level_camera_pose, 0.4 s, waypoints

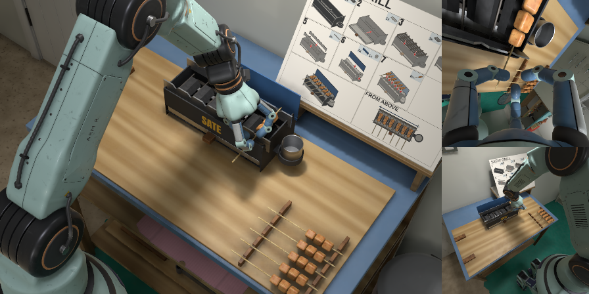R 75 1098 845, 35 91 -24, 66 -42 -62, 21, tips 0 -19 133, 16 10 133, -16 10 132. Base. Camera 1242, 0 80 60, 100 0 0
R519774461535591476566458438021t500500500i500500500m500500500 B500500500

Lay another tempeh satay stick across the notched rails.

R526774450518591462530458414022
